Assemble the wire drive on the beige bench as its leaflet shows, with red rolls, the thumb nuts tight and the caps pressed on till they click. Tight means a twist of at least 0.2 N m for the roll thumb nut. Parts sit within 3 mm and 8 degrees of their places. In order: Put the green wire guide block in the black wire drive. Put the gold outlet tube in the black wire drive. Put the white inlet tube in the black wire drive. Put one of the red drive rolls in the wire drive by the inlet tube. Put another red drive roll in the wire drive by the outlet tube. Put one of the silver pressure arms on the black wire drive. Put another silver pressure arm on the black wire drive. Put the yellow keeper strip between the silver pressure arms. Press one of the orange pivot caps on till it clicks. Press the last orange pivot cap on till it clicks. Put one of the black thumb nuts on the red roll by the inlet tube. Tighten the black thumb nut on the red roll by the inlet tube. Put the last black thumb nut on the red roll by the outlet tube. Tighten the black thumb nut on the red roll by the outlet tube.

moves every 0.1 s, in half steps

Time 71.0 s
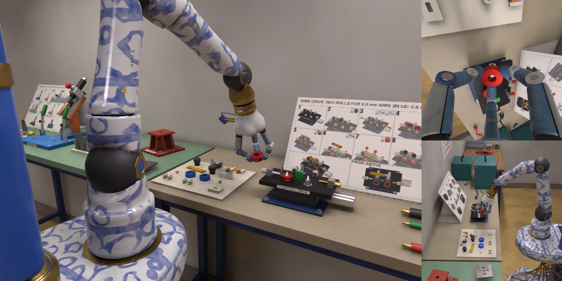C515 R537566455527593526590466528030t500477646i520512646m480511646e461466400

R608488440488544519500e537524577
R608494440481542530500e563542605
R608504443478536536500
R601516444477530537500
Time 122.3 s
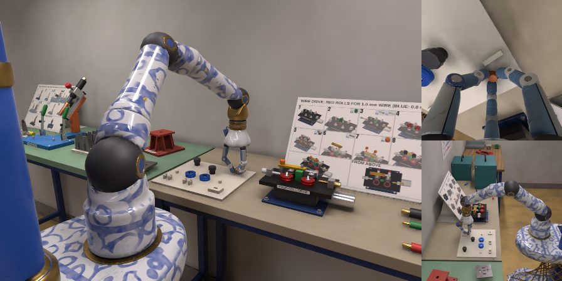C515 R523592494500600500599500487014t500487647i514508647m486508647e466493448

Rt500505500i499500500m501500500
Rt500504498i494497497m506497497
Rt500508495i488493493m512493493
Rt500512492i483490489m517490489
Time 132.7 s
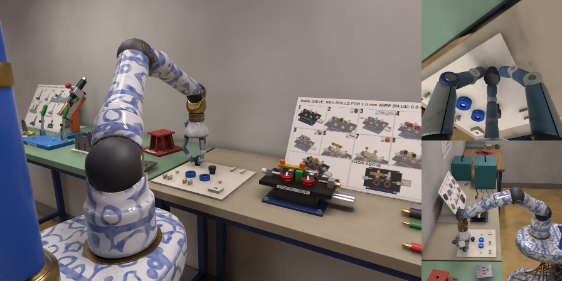C515 R486590518500600500600500495026t500480647i519511647m482511646e450496452

Rt500505500i496498500m504497500
Rt500503498i497498498m503498498
R500500500t500507496i491494495m509494495
Rt500512493i485491491m515491491
Rt500513494i484491491m516491491
hold
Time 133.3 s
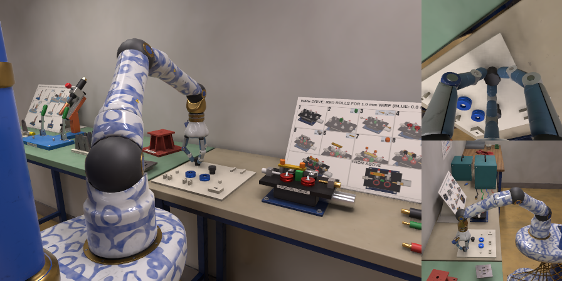C515 R486590518500600500600500495021t500483646i516510646m484510646e450496452

hold
R500482500501498499500
R502464496504492499500
R514442482512470495500
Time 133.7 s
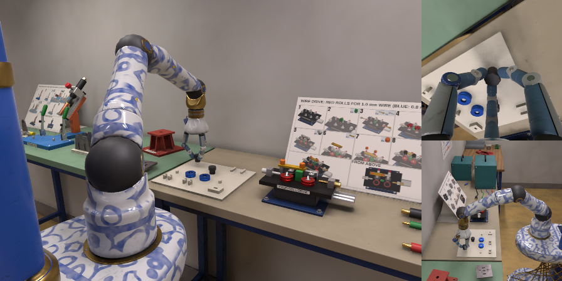C515 R487585517501600502600499501021t500483646i516510646m484510646e449494451

R529426466520448490500
R545430446524430481500
R559444434524418473500
R563460432519412467500
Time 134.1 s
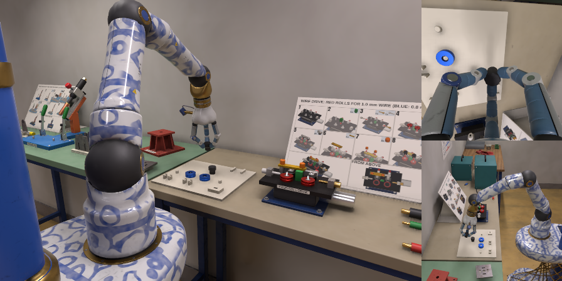C515 R496572508508598520588483545020t500483646i516510646m484510646e453477431

R559470434512412462500
R556476436505412461500
R556480439498414459500
R557484441489414458500
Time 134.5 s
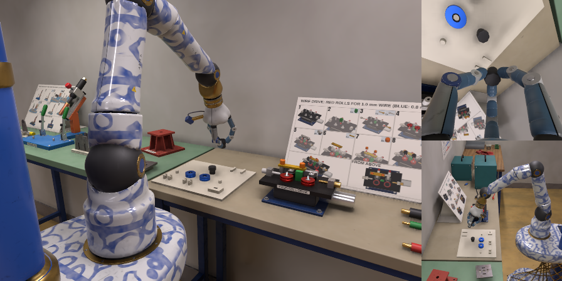C515 R511566492519592535524461589020t500483646i516510646m484510646e459468413

R555486442482414459500
R555490442478414461500
R557490441474414462500
R557492441468416467500
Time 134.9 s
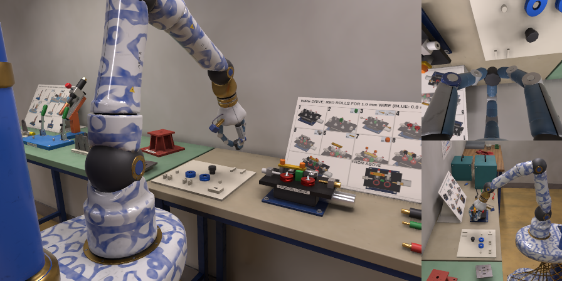C515 R523563479523592533455481587020t500483646i516510646m484510646e462466405

R555494442465416473500
R560496441463412480500
R563498438461412487500
R567500434461412495500e537514526
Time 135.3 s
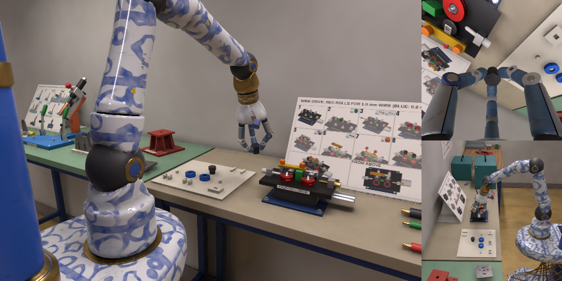C515 R536563465518596519409509541020t500483646i516510646m484510646e467467405

R570502434462412502500
R576508426467412511500
R577516425472420517500
R557526443482442513500
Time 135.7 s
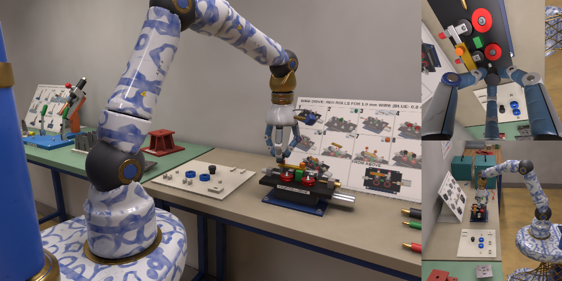C515 R552565448502600503402502480020t500483646i516510646m484510646e481473412

R531532469491468508500
R512520486496486501500
hold
hold
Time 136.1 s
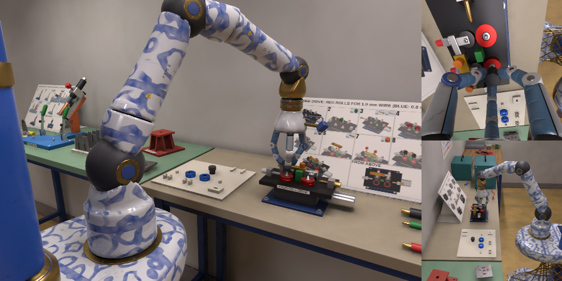C515 R554569446500600500405500470020t500483646i516510646m484510646e486476413

hold
R500500500
R501504499
R501508499
R501510499
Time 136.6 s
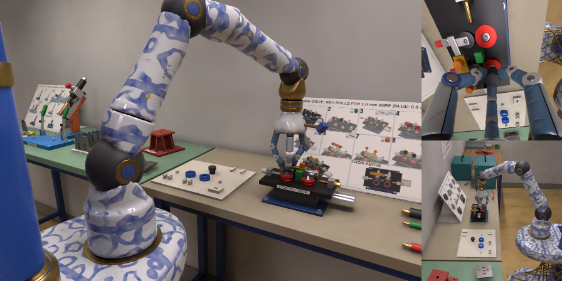C515 R554570445500600500405500470020t500483646i516510646m484510646e486476413

R500510500
R500510500
R500508500
R500504500
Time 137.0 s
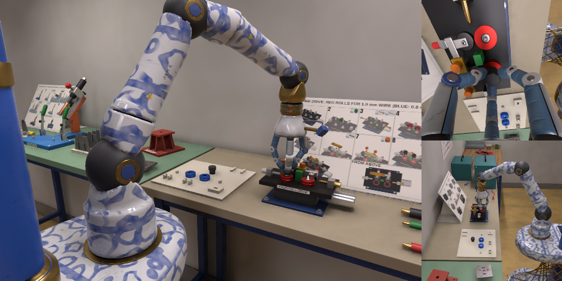C515 R554572445500600500405500470020t500483646i516510646m484510646e487476414

R500500500
hold
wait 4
R500502500500516500500
R500502500500536500500t500514493i481488489m520489489
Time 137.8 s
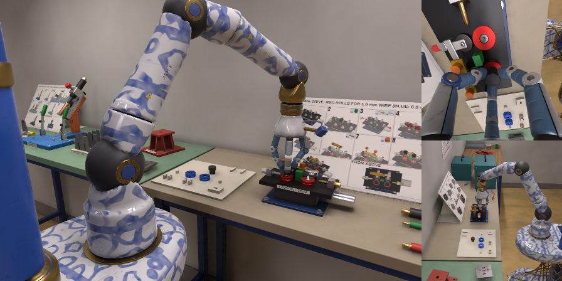C515 R554572445500600500402500479020t500483646i517510646m484510646e487476414

R500502500499564501500t500515493i480488488m520488488
R500502500499590501500i479488488
R500502500500600500500t500515492
R500502500500604500500
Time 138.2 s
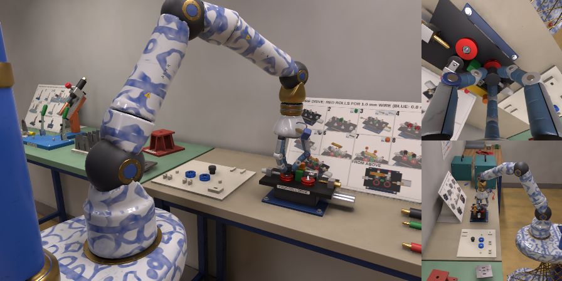C515 R554572445500600500410500543020t500483646i517509646m485510646e485477416

R500502500499604501500
R500502500499604501500
R500502503499606501500
R500502503500606500500i478490487
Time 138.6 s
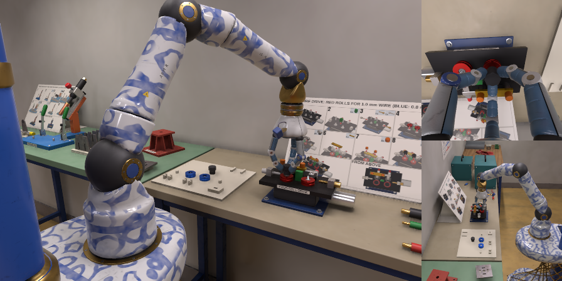C515 R554572445500600500467500594020t500483646i517508646m486510645e484478420

R501502501500604500500e489508526
R501502501499604501500
R500502503499602501500i477491488m518487489
R501502501500602500500
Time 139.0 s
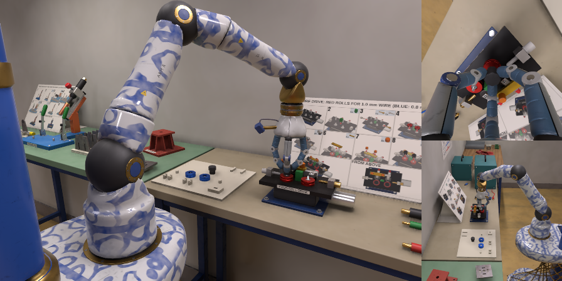C515 R554572445500600500543500590020t500482646i517508646m485509645e482479425

R501502501500604500500
R503502503500606500500
R503502503499604501500e488516532
R503502503499604501500
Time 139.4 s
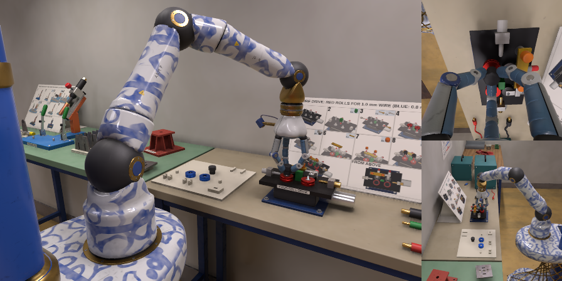C515 R554572445499600500594501533020t500482646i516508646m485509646e479482430

R503502503500604500500
R503502500499604499500i479492488
R503502500499604499500e488522535
R503502500500604500500
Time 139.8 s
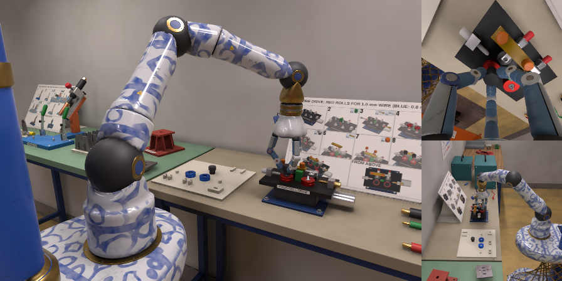C515 R554572445500600500590500457020t500482646i516508646m484508646e477485436

R503502500500604500500
R503502500499604501500
R503502500499604501500e493530534
R503502500500604500500
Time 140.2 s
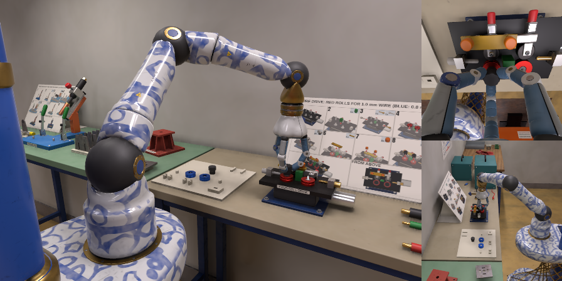C515 R554572445499600500534500406020t500482646i515509645m483508646e475490443

R503502500499604499500
R503502500497606500500
R503502500499604501500e497534532
R503502500500604500500t500512494i485492492m516492491
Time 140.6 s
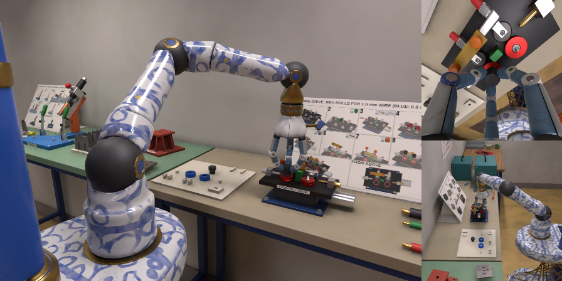C515 R554572445499600500457500410020t500483646i515510645m483508646e474497449

R503502500500604500500t500504499i495497498m506497498
R503502500500596500500t500499500i501500500m500499500
R503502500499560501500t500498500i501500500m499500500
Rt500497500i501500500m499500500
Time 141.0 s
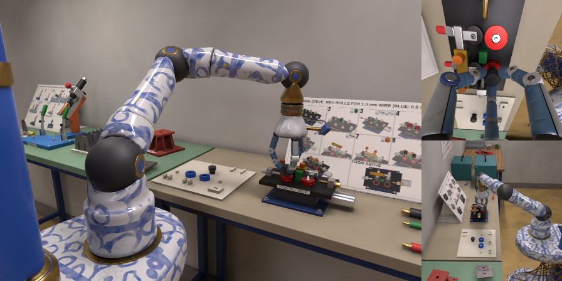C515 R554572445499600500416500446024t500481646i517510646m481510647e474501453

R501502501500504500500t500497500i501501500m498500500
Rt500495500i505502499m496501499
R500500500t500495500i506503500m496502499
Rm497502500
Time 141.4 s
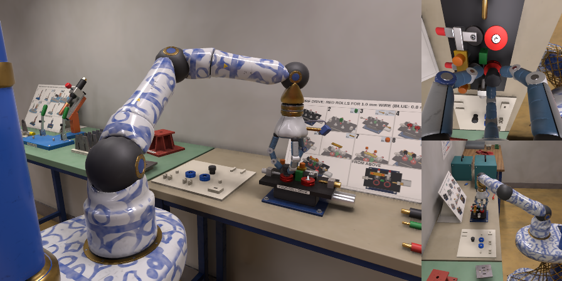C515 R554572446500600500415500447032t500476646i520512646m478511646e474502453

R499500499500490500500t500497501e499504501
R500500500500450500500i501500501m500501501e499492493
R500500500500412500500
R500498500501398499500
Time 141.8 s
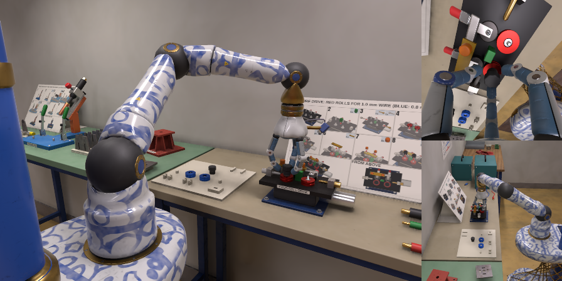C515 R554572445500600500447500415037t500473647i523513647m477513647e474499451

R500498500501396499500e500470476
R499498499501394499500
R499498499501394499500
R499498499501394499500
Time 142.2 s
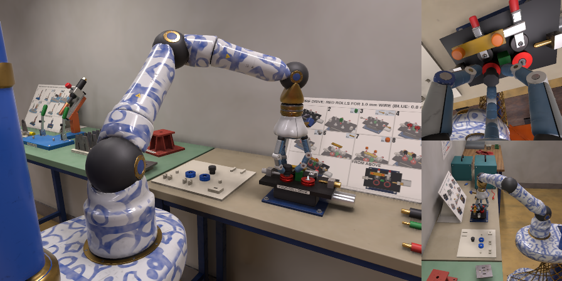C515 R554572445500600500525500403037t500473647i523513647m477513647e475492445

R500498500500394500500e507476475
R500498500500396500500
R499498501500396500500
R499498499501394499500
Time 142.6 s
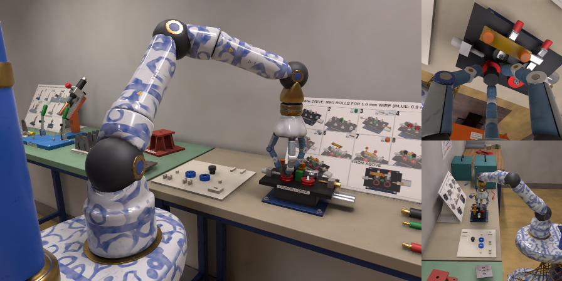C515 R554572445500600500587500451037t500473647i523513647m477513647e476487439

R500498500501394499500
R500500500501396501500e510486475
R500500500501396501500
R500500500500396500500
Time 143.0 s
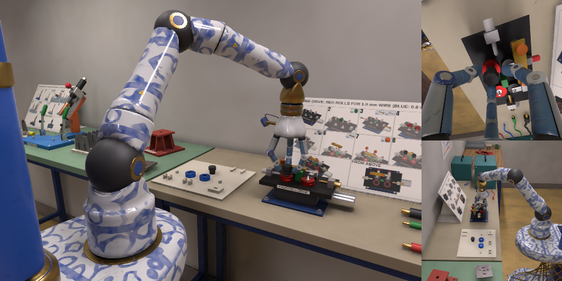C515 R554572445500600500596500528037t500473647i523513647m477513647e478483432

R500498500501394499500
R500498500501394499500
R500500500500394500500
R500500500500396500500e509494481
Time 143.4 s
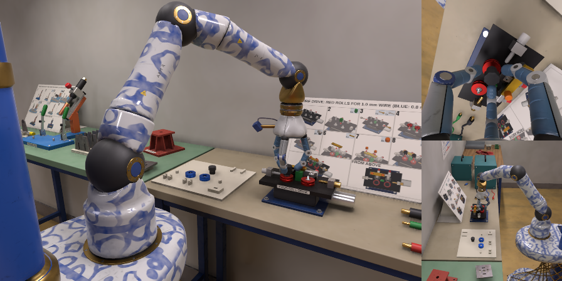C515 R554572445500600500546500589037t500473647i523513647m477513647e481480426

R500498500501396501500
R499498499503396500500
R500500500501396499500
R500500500501394499500
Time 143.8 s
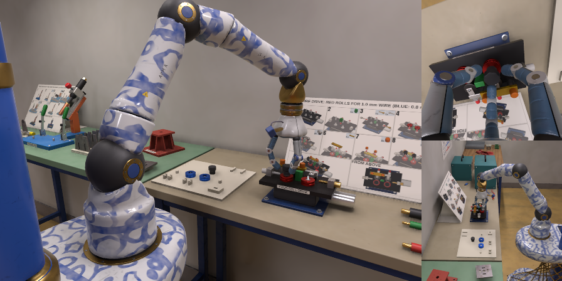C515 R554572445500600500469500595037t500473647i523513647m477513647e483478421

R500500500500394500500e508496485
R499500499500394500500
R500498500501396499500
R501498499501396499500
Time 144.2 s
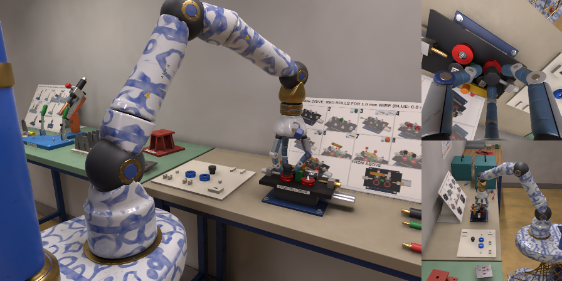C515 R554572445500600500410500543037t500473647i523513647m477513647e485477417

R500500500500394500500t500504500i497498500m504498500
R500500500500396500500t500506500i495497500m505497500
R500500500503406500500t500506500m505497500
R500500500503444500500t500506500i495497500m505497500
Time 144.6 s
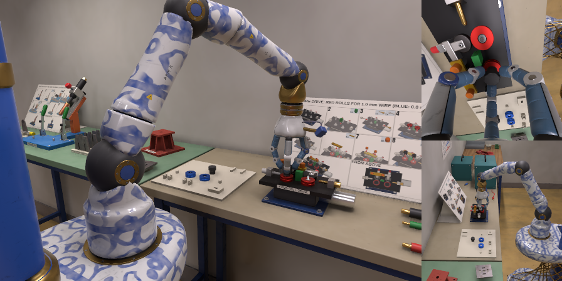C515 R554572445500600500402500478028t500478647i519511647m481511647e487476413

R500498500500482500500t500506500i495497500m505497500e497498503
Rt500506500i495497500m505497500
Rt500505498i494497497m507496497
R499500499500510500500t500510494i486492492m514492492
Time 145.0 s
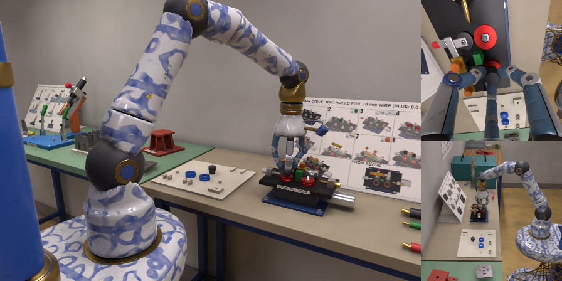C515 R554572445500600500404500471022t500481648i517510647m483509648e487476413

R500502500500548500500t500515491i481489488m520489487
R500500500500588500500
R500498500499604501500t500516492i480490488
R500498500499606501500t500517492i478489487m521488487
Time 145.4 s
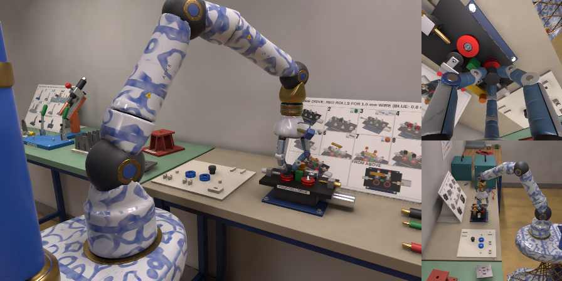C515 R554572445499600500406499534020t500482646i517508647m485509647e486477415

R500498500497606500500
R500498500499606499500m520487487e486504523
R500498500500606500500
R500498500499604501500
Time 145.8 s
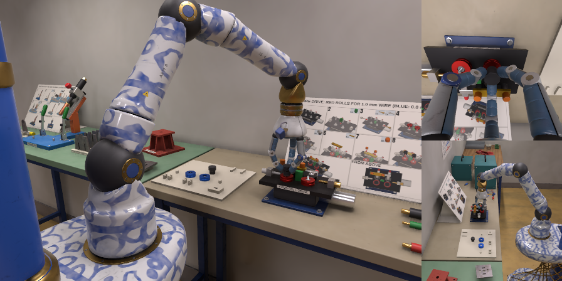C515 R554572445500600500460500592020t500482646i517508647m485509647e484477419

R500498500499604501500
R500498500500604500500
R500498500500606500500e487508525
R500498500499606501500
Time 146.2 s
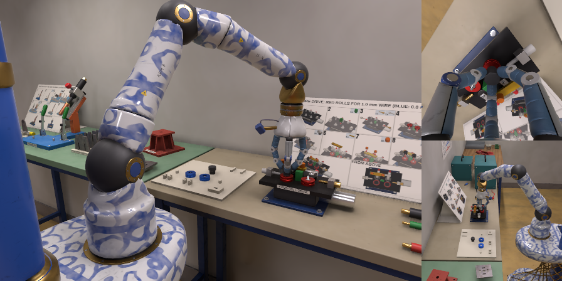C515 R554572445500600500537500593020t500482647i517508647m485509647e482479424

R500498500499606501500
R500498500499606501500
R500498500499606501500
R501498501500606500500e487516530
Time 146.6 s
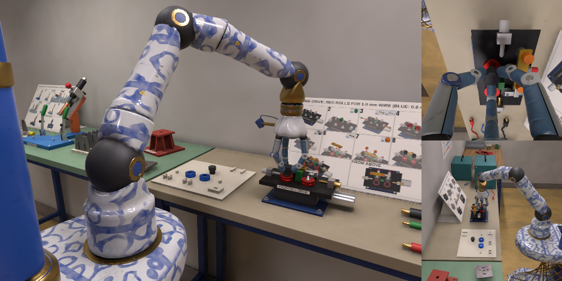C515 R554572445499600500589500546020t500482647i517508646m485508647e480481429

R501498501499604499500
R501498501497604500500
R501498501499606501500t500517491i479491487
R503498500500606500500
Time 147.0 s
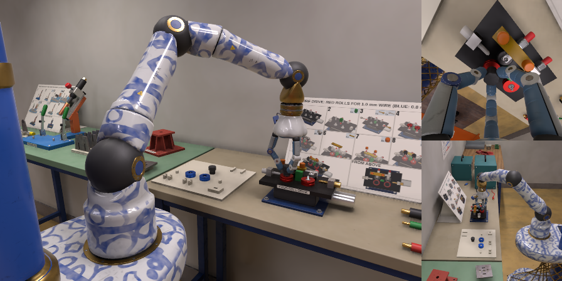C515 R554572445500600500591500459020t500482647i516508646m484508647e477485436

R501498499500604500500e490522533
R501498499500604500500
R503498500499606501500
R503498500499606501500
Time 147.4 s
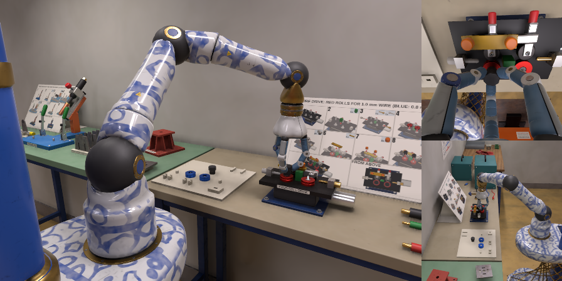C515 R554572445499600500534501406020t500482646i515509646m483508647e475490442

R501498499499606499500e491530532
R501498499499604499500i481489488m522489486
R501498499499606501500
R501498499499606501500t500512494i486491492m517492491
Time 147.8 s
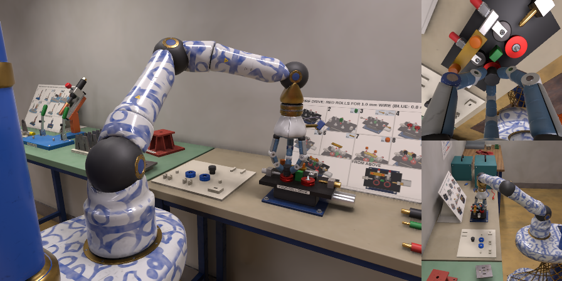C515 R554572445499600500456500410020t500482646i515510646m483508647e474496449

R501498499500606500500t500503499i496498498m505497498e497534527
R501498499500596500500t500499500i500501500m499500500
R501498499499558501500t500498500i500501500m499500500
Rt500498500i501501500m498500500
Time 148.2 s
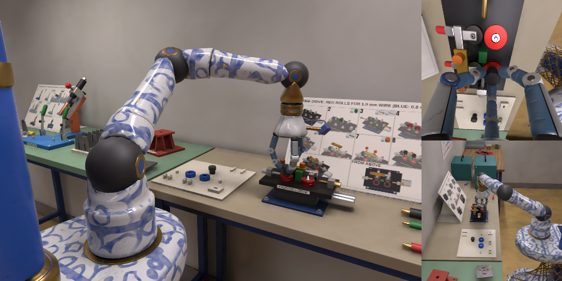C515 R554572445500600500415500447024t500481646i517511647m482510647e473502453

Rt500497500
Rt500494500i505503499m495502499
Rt500494500i505503500m495503499
R500500500500486500500i504502500m496503499
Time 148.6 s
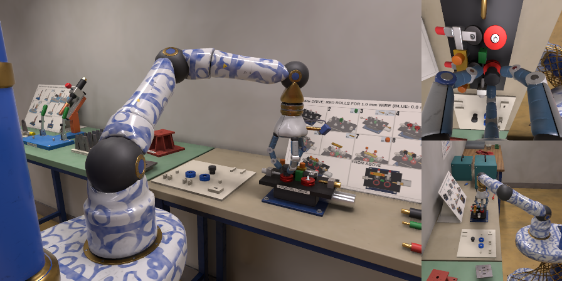C515 R554572445500600500416500445034t500475647i521513646m477512647e474502453

R500500500501446499500m499502500
R500500500501412499500i501500500
R499500499500398500500e502474479
R500498500500396500500
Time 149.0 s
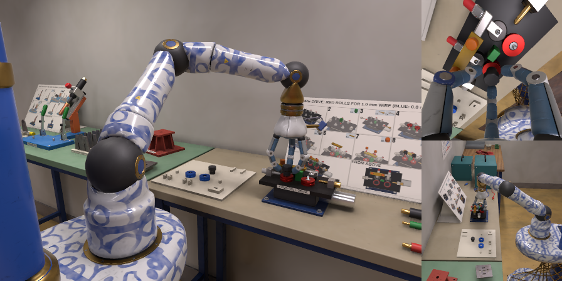C515 R554572445499600500467500406037t500474647i522513646m477514647e474497449

R500498500501394499500
R499498499501394499500
R500500500501394499500e504474475
R500500500500396500500
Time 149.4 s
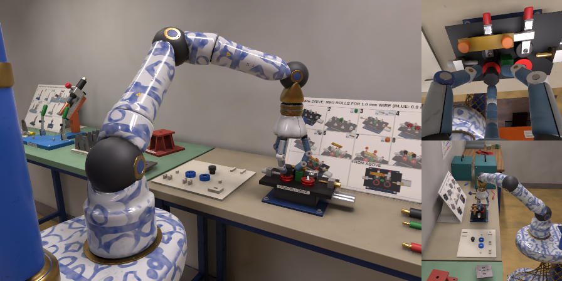C515 R554572445500600500545500411037t500474647i522513646m477514647e475491443

R500500500500396500500
R500498500501396499500
R500498500501394499500
R500498500500394500500e508482474
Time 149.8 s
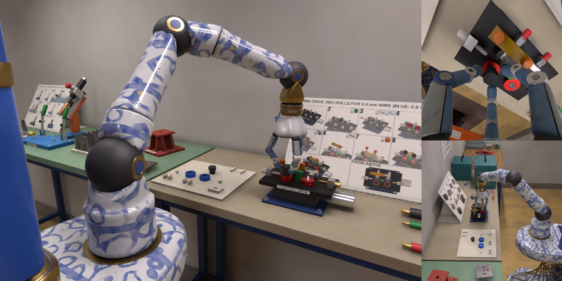C515 R554572445500600500596500471037t500474647i522513646m477513647e477485436

R500500500500396500500
R500500500501396501500
R499498499501394501500
R500498500501396499500e507488475
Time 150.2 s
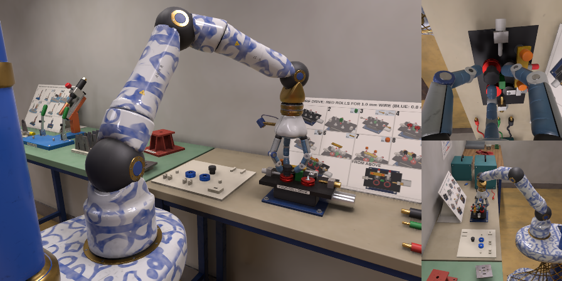C515 R554572445500600500587500549037t500474647i522513646m477513647e479481430

R499500501501396499500
R499500501500396500500
R501498499501394501500
R500498500501394501500
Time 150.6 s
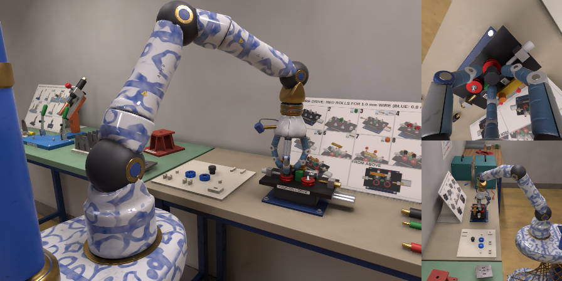C515 R554572445499600500526500596037t500474647i522513646m477513647e482479424

R500500500501394499500
R500500500501394499500e507494483
R500498500501396499500
R499500501500394500500
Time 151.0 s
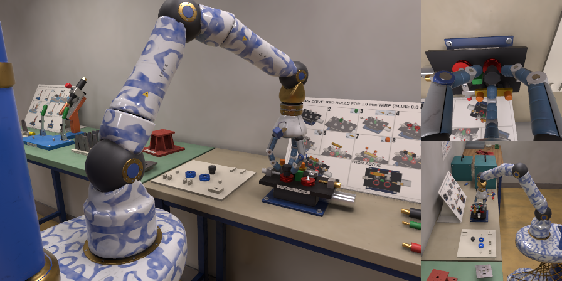C515 R554572445500600500449500586037t500474647i522513646m477513647e483478420

R499500499500396500500
R500500500501396501500
R500498500503396500500
R500498500501394499500t500504500i497498500m503498500
